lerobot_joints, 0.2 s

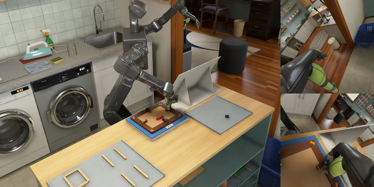R joints 60 116 -94 115 135 -51 -96, 207 -436 62, 0 0 -100, 40 92 0, 8, tips 15 31 124, 15 64 126, 6 43 65, -10 40 58, -21 41 53. L joints 75 56 -35 101 65 -102 29, 507 339 331, 0 0 -100, -100 0 0, 96, tips 15 12 123, 21 -106 124, 4 -106 125, -13 -107 122, -28 -104 102. Torso joints 463. Base. Camera -5 -1944 1061, 2 86 -50, 100 -5 -6
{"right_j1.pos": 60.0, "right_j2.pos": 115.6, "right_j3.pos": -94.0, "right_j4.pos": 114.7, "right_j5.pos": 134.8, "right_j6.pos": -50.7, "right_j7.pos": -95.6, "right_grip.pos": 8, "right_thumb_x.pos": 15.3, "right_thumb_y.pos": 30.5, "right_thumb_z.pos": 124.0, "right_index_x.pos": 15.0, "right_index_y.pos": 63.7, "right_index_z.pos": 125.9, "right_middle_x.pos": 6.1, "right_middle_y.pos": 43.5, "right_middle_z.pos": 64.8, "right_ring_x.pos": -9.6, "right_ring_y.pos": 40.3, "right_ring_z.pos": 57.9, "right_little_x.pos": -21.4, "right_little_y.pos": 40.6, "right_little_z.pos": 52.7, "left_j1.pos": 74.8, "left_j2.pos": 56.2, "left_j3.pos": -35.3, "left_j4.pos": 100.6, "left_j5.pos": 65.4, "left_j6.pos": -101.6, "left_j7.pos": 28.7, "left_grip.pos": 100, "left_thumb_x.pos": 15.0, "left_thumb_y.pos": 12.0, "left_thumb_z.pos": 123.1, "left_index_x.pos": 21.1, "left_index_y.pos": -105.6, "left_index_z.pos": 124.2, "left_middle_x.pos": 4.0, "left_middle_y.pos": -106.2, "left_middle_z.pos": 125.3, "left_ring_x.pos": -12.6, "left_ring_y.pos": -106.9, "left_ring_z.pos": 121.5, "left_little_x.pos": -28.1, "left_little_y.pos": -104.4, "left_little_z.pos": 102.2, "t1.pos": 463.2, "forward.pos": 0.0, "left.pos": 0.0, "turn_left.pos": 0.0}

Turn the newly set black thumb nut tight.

{"right_j1.pos": 60.2, "right_j2.pos": 115.7, "right_j3.pos": -94.1, "right_j4.pos": 114.7, "right_j5.pos": 134.8, "right_j6.pos": -50.7, "right_j7.pos": -96.0, "right_grip.pos": 0, "right_thumb_x.pos": 17.2, "right_thumb_y.pos": 42.2, "right_thumb_z.pos": 120.2, "right_index_x.pos": 17.2, "right_index_y.pos": 49.6, "right_index_z.pos": 121.7, "right_middle_x.pos": 6.1, "right_middle_y.pos": 44.5, "right_middle_z.pos": 62.8, "right_ring_x.pos": -9.7, "right_ring_y.pos": 40.6, "right_ring_z.pos": 57.6, "right_little_x.pos": -21.4, "right_little_y.pos": 41.6, "right_little_z.pos": 50.7, "left_j1.pos": 74.9, "left_j2.pos": 56.2, "left_j3.pos": -35.3, "left_j4.pos": 100.7, "left_j5.pos": 65.4, "left_j6.pos": -101.6, "left_j7.pos": 28.8, "left_grip.pos": 100, "left_thumb_x.pos": 15.0, "left_thumb_y.pos": 12.0, "left_thumb_z.pos": 123.1, "left_index_x.pos": 21.1, "left_index_y.pos": -105.6, "left_index_z.pos": 124.2, "left_middle_x.pos": 3.9, "left_middle_y.pos": -106.2, "left_middle_z.pos": 125.3, "left_ring_x.pos": -12.6, "left_ring_y.pos": -106.9, "left_ring_z.pos": 121.5, "left_little_x.pos": -28.2, "left_little_y.pos": -104.4, "left_little_z.pos": 102.2, "t1.pos": 463.2, "forward.pos": 0.0, "left.pos": 0.0, "turn_left.pos": 0.0}
